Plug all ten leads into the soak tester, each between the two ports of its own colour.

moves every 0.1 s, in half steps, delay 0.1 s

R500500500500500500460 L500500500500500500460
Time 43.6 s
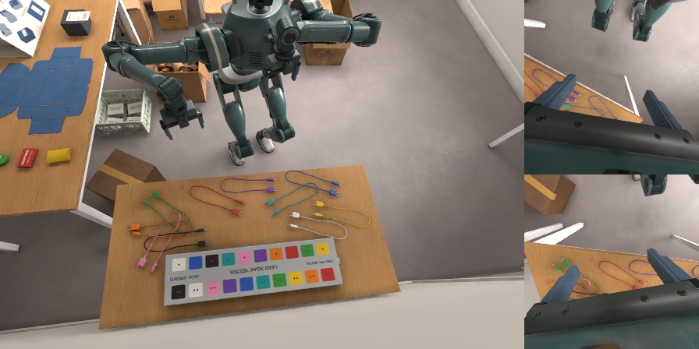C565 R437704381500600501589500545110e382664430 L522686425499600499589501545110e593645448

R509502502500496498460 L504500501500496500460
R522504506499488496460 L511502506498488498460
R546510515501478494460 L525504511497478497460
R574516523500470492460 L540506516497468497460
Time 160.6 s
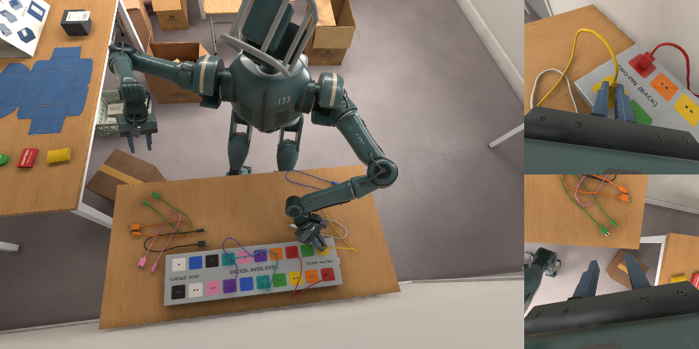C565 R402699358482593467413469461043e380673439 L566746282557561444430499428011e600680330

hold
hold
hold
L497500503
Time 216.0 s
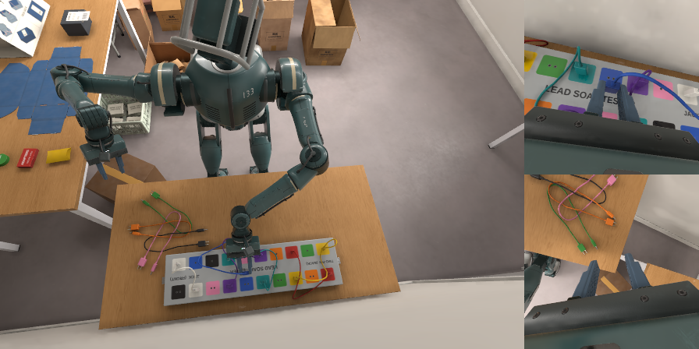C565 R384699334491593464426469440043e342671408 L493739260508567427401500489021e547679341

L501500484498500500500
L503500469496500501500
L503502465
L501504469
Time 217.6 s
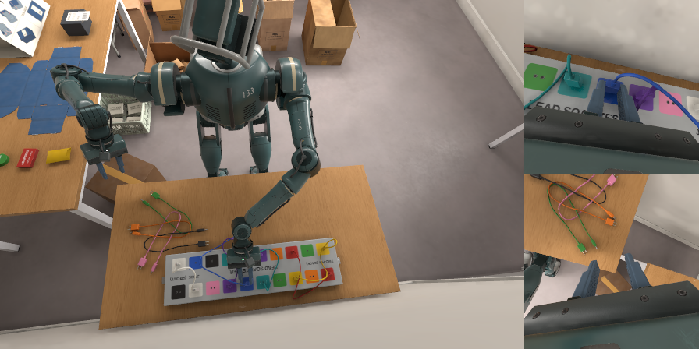C565 R384699335491593464426469440043e342671409 L494744251508566425401499489021e542684341

L500526500
L500538498
L500544498
L500546498
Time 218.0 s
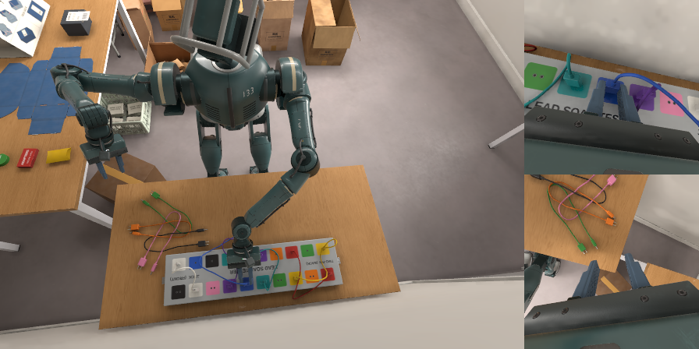C565 R384699335491593463426469440043e342671409 L494745251508565425401500489021e541685341

hold
L500538500
L498522500
L498504500
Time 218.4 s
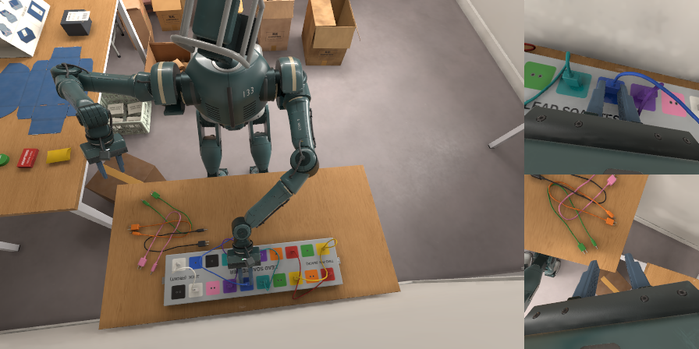C565 R384699335491593463426469440043e342671409 L494746251508564424401500489021e541686341

L498496500
L498492500
hold
hold
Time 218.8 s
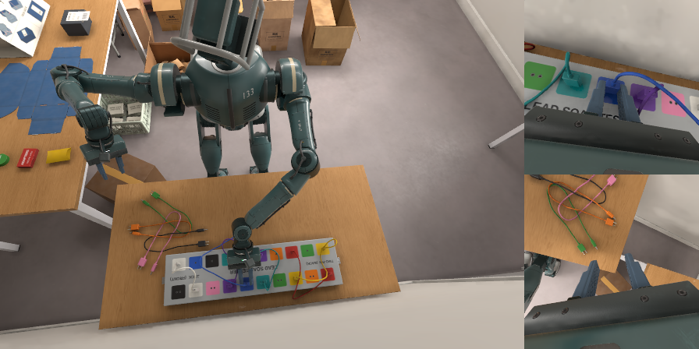C565 R384699334491593464426469440043e342672408 L494746251508566426401499489021e541685341

R514506497501506496489 L498492502500500500514
R531514493504514491500 L499490504
R556524486507524486500 L499482513
R581536476509530484500 L499482525500500500512
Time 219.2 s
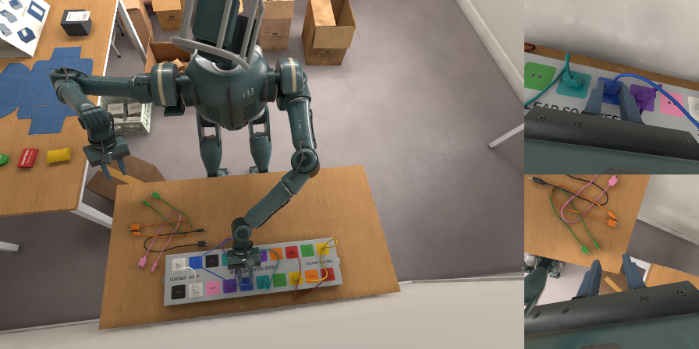C565 R387701334492593465422472444032e342673404 L493745251508566425401499489029e542684341

R596542471511534483500 L497464544503502497500
R598542473513534483500 L495444562505504495500
R598540473513534485500e550540381 L500436576509504492500e539440510
R600540472511534485500e557526394 L509438582510506492500e544438513
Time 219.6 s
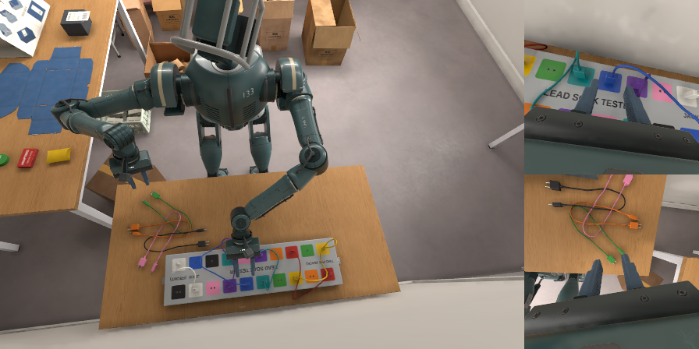C565 R406709328496597475408487462032e348682377 L493736260508567426400501491041e548678341

R600538472511534485500e560516407 L530448582512508491500e553444519
R602538472512534487500e563506415 L548458580514508489500
R602536472512534487500e571506421 L565468574514508489500
R602534472514536487500e573502429 L572476570512508491500
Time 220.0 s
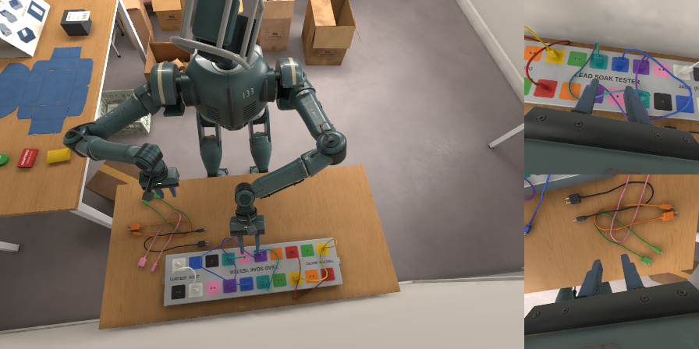C565 R428718322500599485401498487032e361686356 L498725278509572431400509496041e560665346

R600532472514536489500e572500437 L578478569512508491500
R600530472514534491500 L579480571514508489500
R602528472514534491500 L579478571514508489500
R604528471514534491500 L578480569512508491500
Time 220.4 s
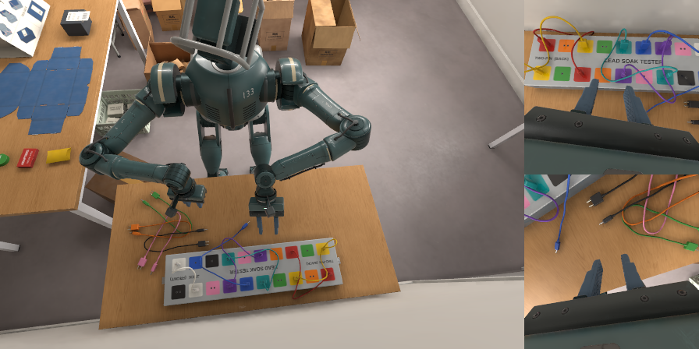C565 R450725316505600495401506513032e378687341 L514719293510577437401516504041e576659356

R604528471515534493500 L578480569512508491500
R603532474515536493500 L579480571514508491500
R599540475517536494500 L576480569514510491500e563494583
R591548474517534494500 L576480569512510491500e560500589
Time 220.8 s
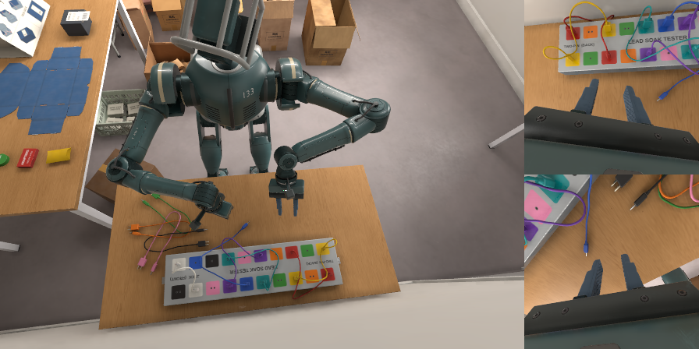C565 R473731310510599504408507540032e398692333 L531714308512582443403522512041e592657371

R571558479518534496500 L578480569512508491500
R550562485516534497500 L578478569513508493500
R527550492512528497500 L576478569513510493500
R509534496510520498500 L577478571514510491500
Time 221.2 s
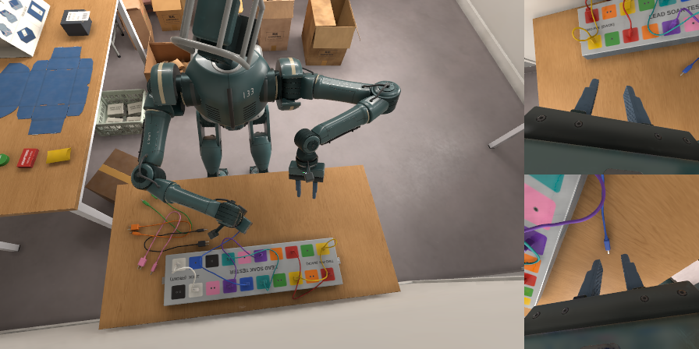C565 R489743306514598515422502562032e414697331 L548710323513585449406526521041e604660391

R502516498 L576478569514510491500
R500504498 L576480569513510493500
L578480569513510493500
L576478567513510493500
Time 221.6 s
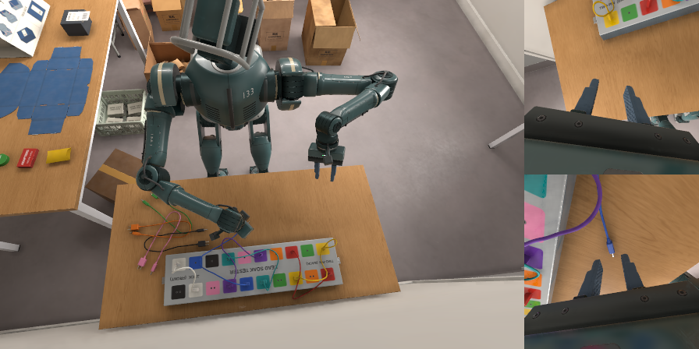C565 R490747305517597518428500569032e416700332 L564705338514589456409530530041e611670412

L568480561515510493500
L560484552513510495500
L545490537511508496500
L528494525507506496500
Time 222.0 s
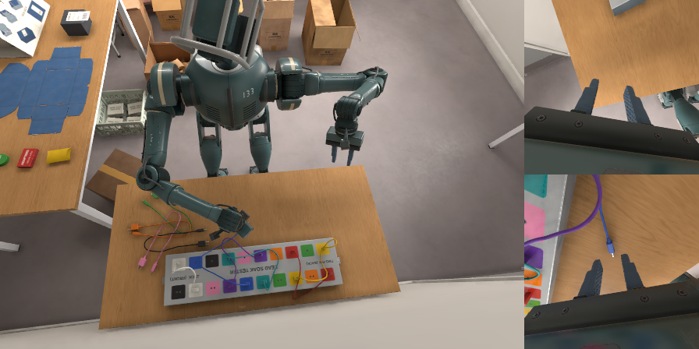C565 R490747305517597517428500569032e416700332 L578701350516591462413531539041e611681427

L513496512
L505498503502500500500
hold
hold
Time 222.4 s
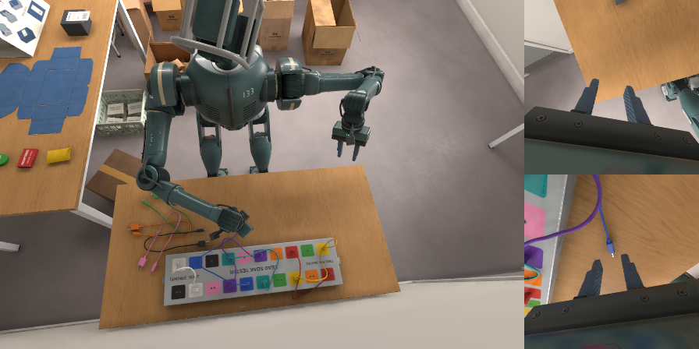C565 R490747305517597517428500569032e416700332 L583699355516593466415530543041e610683430

R502508502505500495500
R503518503512500489500
R503530503517500484500
R505534503522500479500
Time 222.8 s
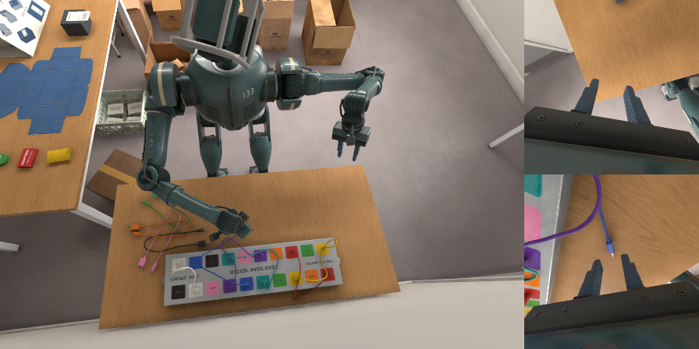C565 R491748305519596520428500569032e415702332 L583699355516593466415530543041e610683429

R505538505526500476500
R503538505524500476500
R503532503519500482500
R500524500514500487500
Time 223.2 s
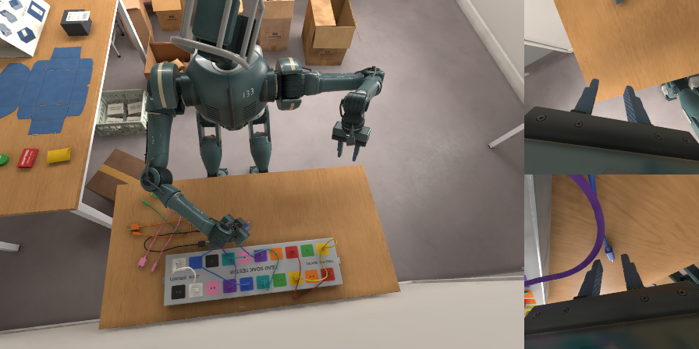C565 R491757306535586537428500569032e415709335 L583699355516593466415530543041e610683429

R500516500507500492500
R500510500
hold
hold
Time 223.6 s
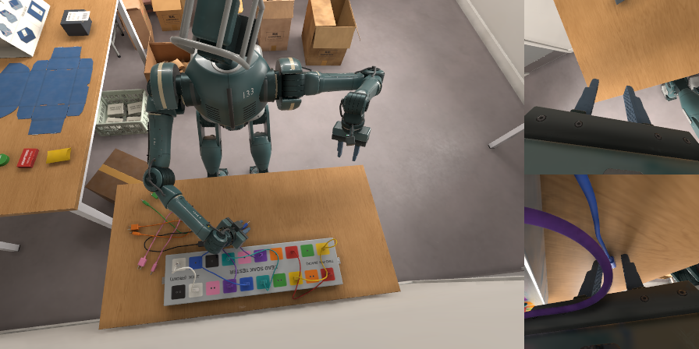C565 R492760306541581542428500569032e416711336 L583699355516593466415530543041e610683429

R500506502500500502468
hold
hold
hold
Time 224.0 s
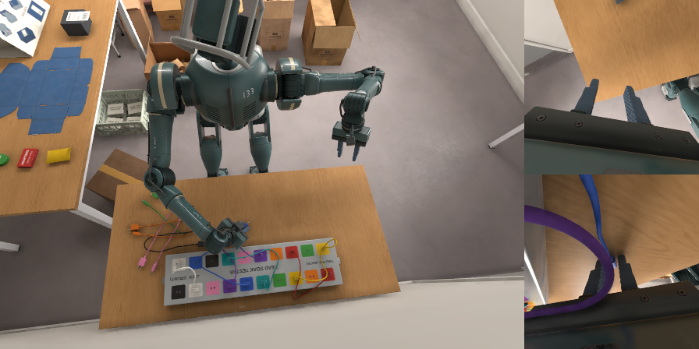C565 R492760306541581542428500569017e417711336 L583700355516593466415530543041e610683429

hold
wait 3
R498498502
R498486502
R496468499492498502500
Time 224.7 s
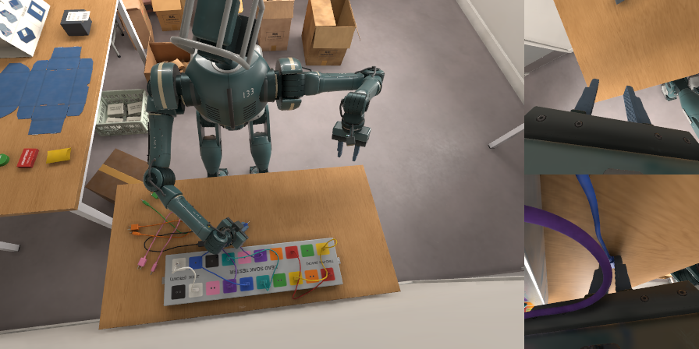C565 R492760306540581543428500569011e416711336 L583700355516593466415530543041e610683429

R493454495482498504500
R486452491475496507500
R477456487470492511500
R470462482466492513500
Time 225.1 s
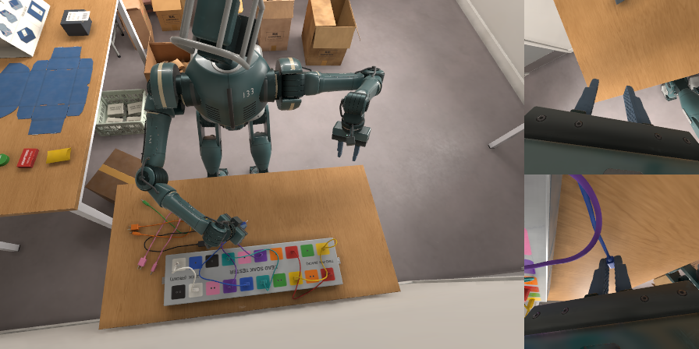C565 R490752306537586534426505567011e411707334 L583699355516593466415530543041e610683429

R465468479464492514500
R462474477464492514500
R462478477466492515500
R460480476466492515500
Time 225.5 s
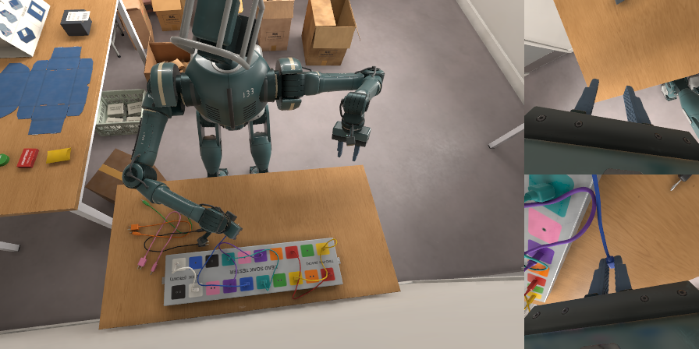C565 R482744301525596508421516559011e404700333 L583699355516593466415530543041e610683429

R458482476466490515500
R458484474467490517500
R458486476467492517500
R458486476467492517500
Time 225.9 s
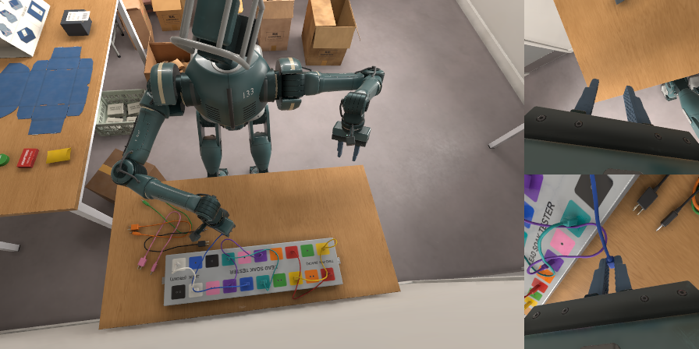C565 R473741295513598485415519548011e398695334 L583699355516593466415530543041e610683429

R456486475469492519500
R458486474470492521500
R458488474470492521500
R456488477470492521500
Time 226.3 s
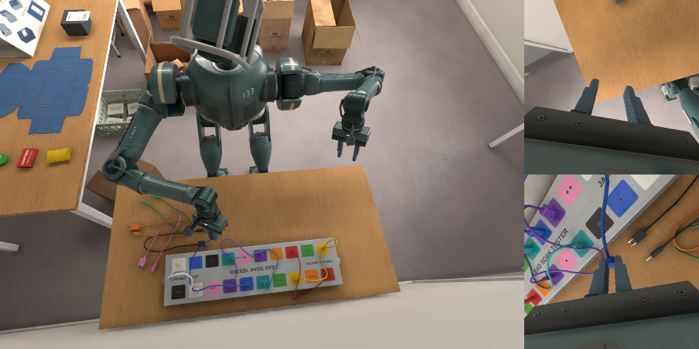C565 R463738290501593462409517538011e392692335 L583699355516593466415530543041e610683429

R456486477468492521500
R458488474468494521500
R457492472470494521500
R459502472470494523500
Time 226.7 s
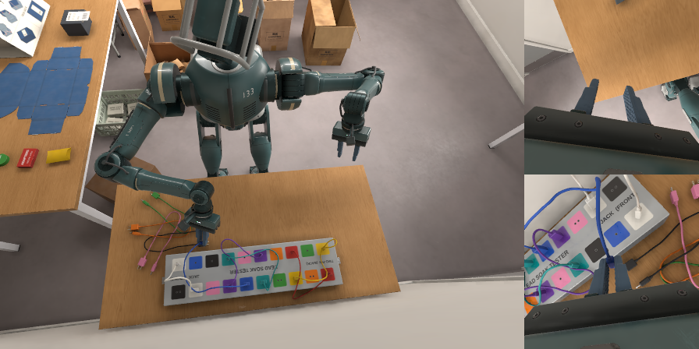C565 R454735285490581442405510530011e387689336 L583699355516593466415530543041e610683429

R464512473470494523500
R475522479478496519500
R489526486485498514500
R496522493491498506500
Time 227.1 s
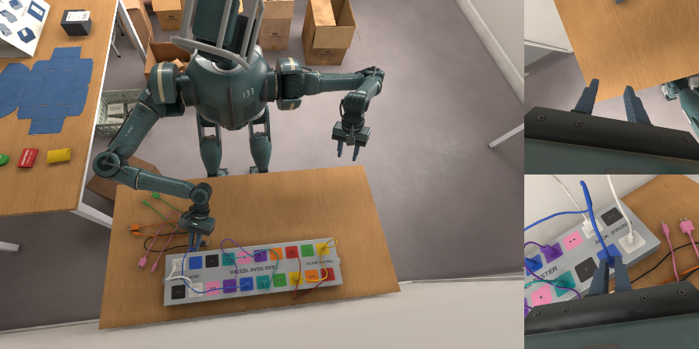C565 R447738279482566427403501525011e385690338 L583699355516593466415530543041e610683429

R499514496
R500506498
hold
R500502500
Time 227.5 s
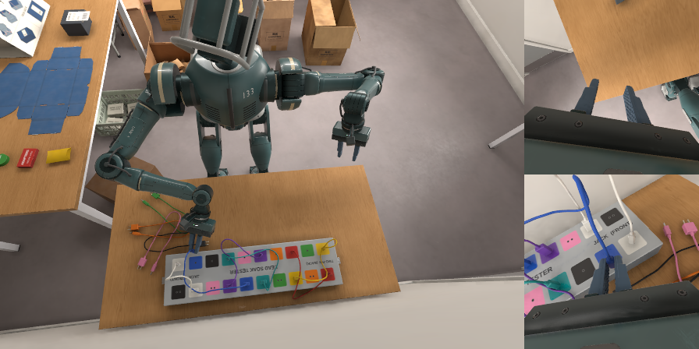C565 R447741279482564425403500524011e385692338 L583699355516593466415530543041e610683429

hold
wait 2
R502500481504500499500
R503500465510498500500
R504502462
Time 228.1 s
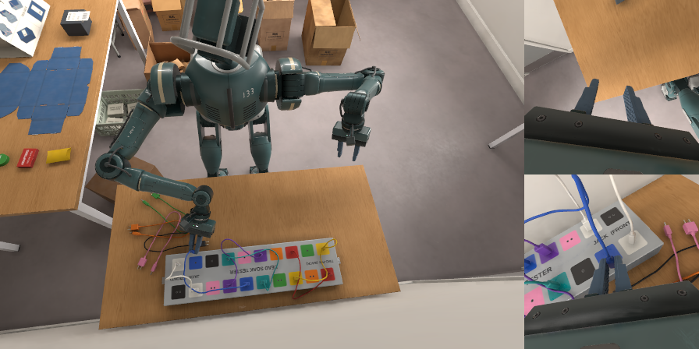C565 R447741277482565426403500524011e386692338 L583699355516593466415530543041e610683429

R503504469
R502506479
R500508490
R499510496
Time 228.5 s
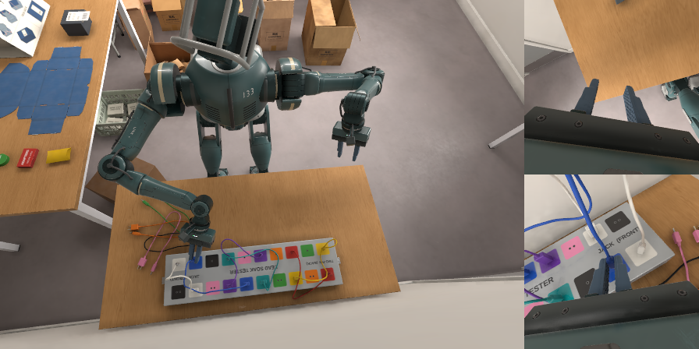C565 R447742270482567428403499523011e388692336 L583699355516593466415530543041e610683429

R500510498
R500510500
R500514502
R500518500
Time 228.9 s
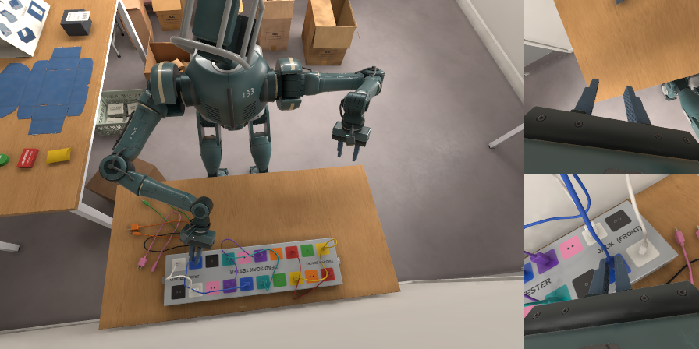C565 R447744270482567428403499523011e389693336 L583699355516593466415530543041e610683429

R500520500
R500514502
hold
hold
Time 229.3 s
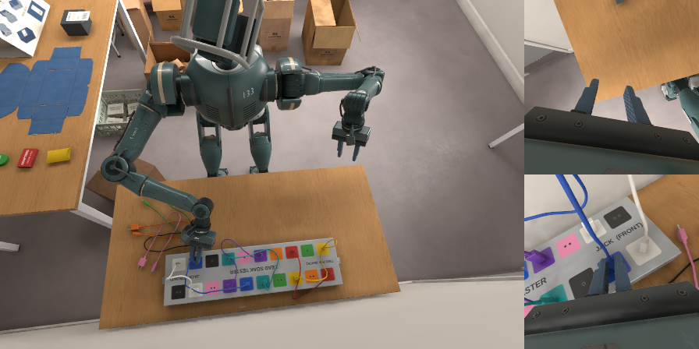C565 R447747270482566427403499523011e389695337 L583699355516593466415530543041e610683429

hold
R500518502
R500530502
R500532502e504504499
R500530500
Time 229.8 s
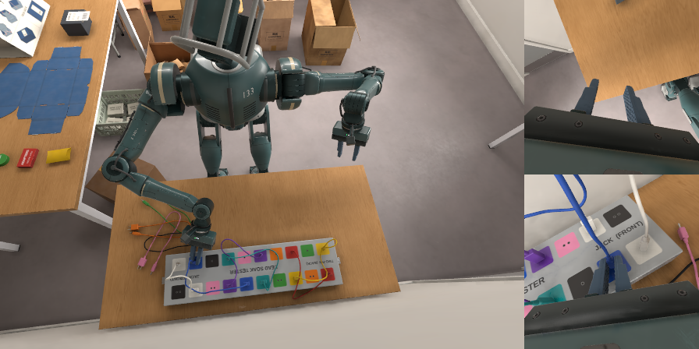C565 R447748270482565427403499523011e389696337 L583699355516593466415530543041e610683429

hold
R500532500
hold
R500528500
R500518500
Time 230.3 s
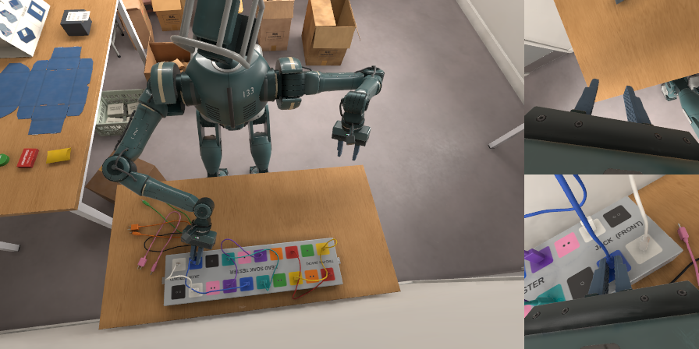C565 R447748270481564426403499524011e390695336 L583699355516593466415530543041e610683430

R500506500
R500500500
R500496500
R502494502
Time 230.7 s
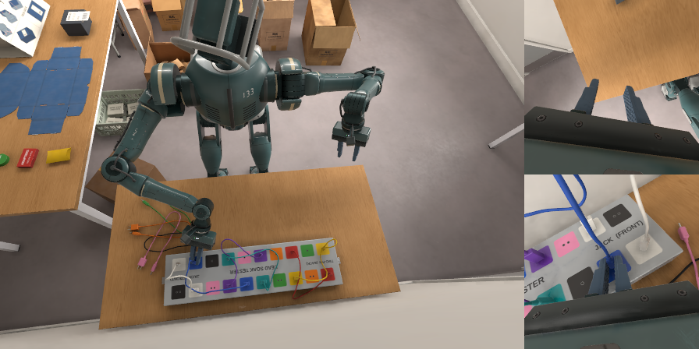C565 R447748270482566427403499523011e389694336 L583700354516593466415530543041e610683429

hold
hold
R500494502502500500514
hold
hold
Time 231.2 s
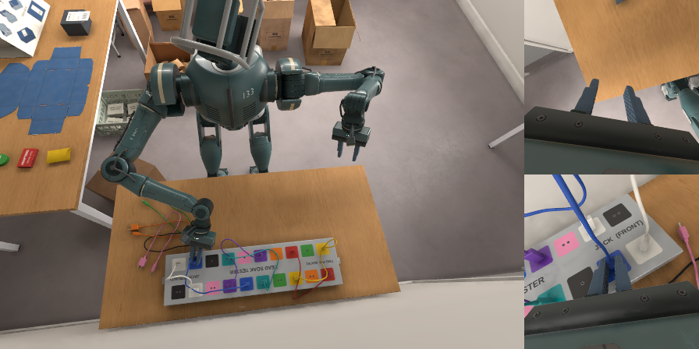C565 R447747270482567428403500523016e389694336 L583699354516593466415530543041e610683429

hold
R500500500500500500500
R501496504
R503490512
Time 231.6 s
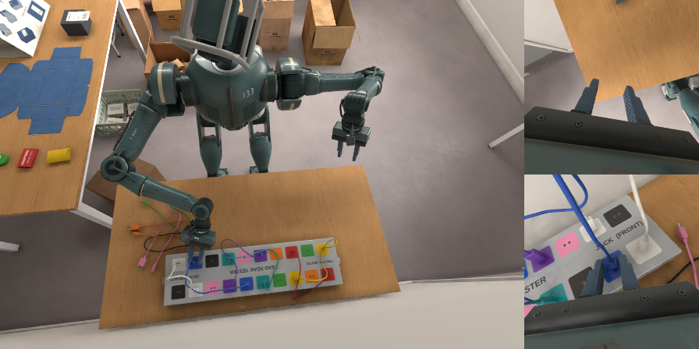C565 R448747270482567428403499523025e389694336 L583699355516593466415530543041e610683429

R504484520
R505480523
R507478525
R505476525502502498507
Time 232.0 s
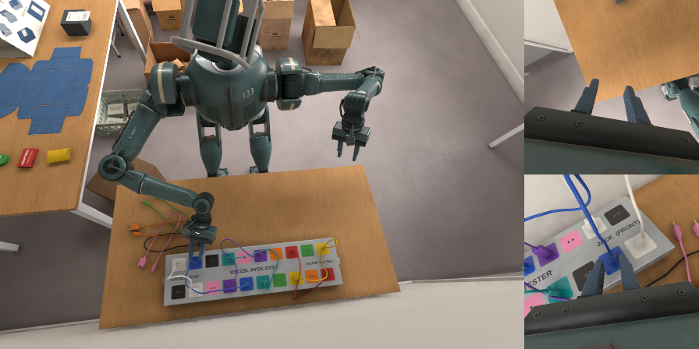C565 R449743274482567428403499523025e388693337 L583699355516593466415530543041e610683429

R505476525504506491500
R505476525509510484500
R506478527515514476500
R504478528516518472500
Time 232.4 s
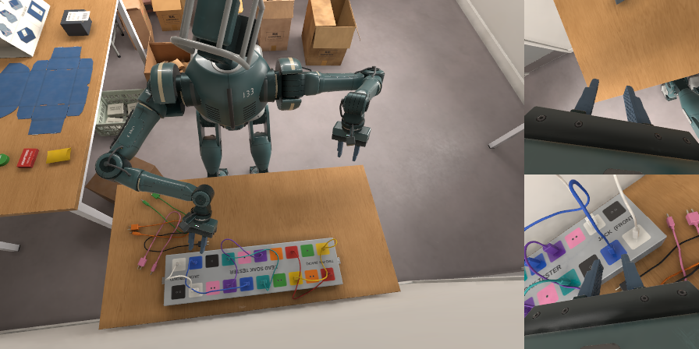C565 R450738280485572432404507529032e387691337 L583699355516593466415530543041e610683429

R502478528516520472500
R502480528517518474500
R500480529519520473500e483492508
R494482530519522475500 Le499504496
